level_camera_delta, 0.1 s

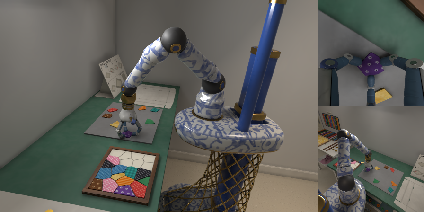R -112 586 957, 1 100 -2, -99 1 12, 46, tips 0 -31 133, 27 15 133, -26 15 132. Base. Camera 594, 3 40 92, 100 -9 0

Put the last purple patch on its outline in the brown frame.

R499495499500500500484t500503498i496498498m503497498 B500500500
